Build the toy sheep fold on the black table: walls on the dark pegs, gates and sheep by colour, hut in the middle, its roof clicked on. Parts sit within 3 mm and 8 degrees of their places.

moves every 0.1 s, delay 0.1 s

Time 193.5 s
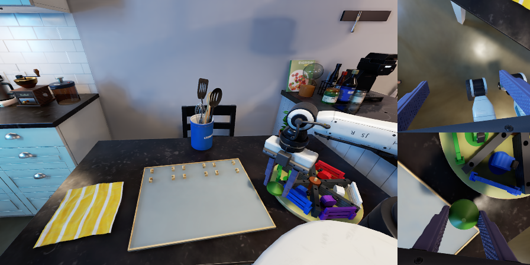C531 R567611343499600500568500426052e622543291 L410584255500600500574500567128e383528185 E458531

R547493516e504499487
R547493516e503501489
R548494516
R547496516
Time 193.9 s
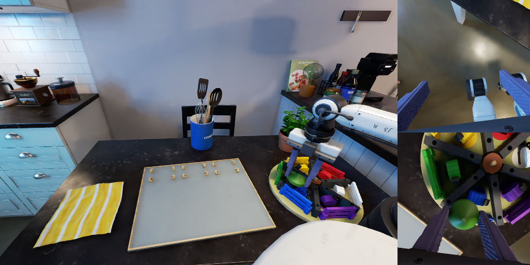C531 R588608350499600499568500426052e624544284 L410584255500600500574500567128e383528185 E458531

R543501515
R537507513e500501500
R525514509e499503502
R513516505e500502500
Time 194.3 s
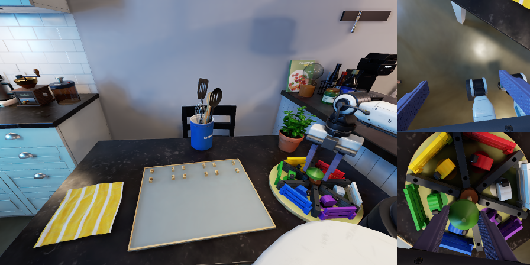C531 R607608357499600499568500426052e624543284 L410584255500600500574500567128e383528185 E458531

R505511502e500500499
Re500501499
hold
hold
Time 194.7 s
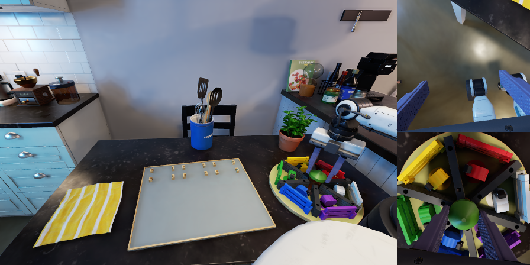C531 R611613358500600500568500426052e624543284 L410584255500600500574500567128e383528185 E458531

R499502500
R499504500
R500506500
R500507500
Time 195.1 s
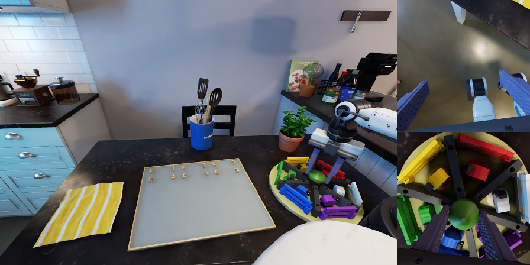C531 R611614358500600500567500426052e624543284 L410584255500600500574500567128e383528185 E458531

R500507500
R500507500
R500507500
R500509500
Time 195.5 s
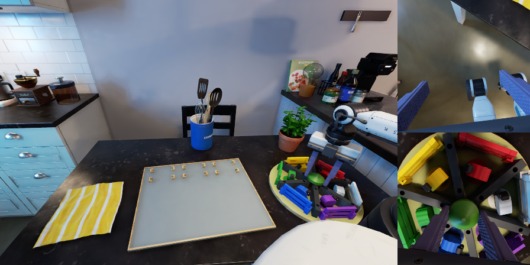C531 R611616358500600500567500426052e624544284 L410584255500600500574500567128e383528185 E458531

R500509500
hold
hold
R500504500
R500500500
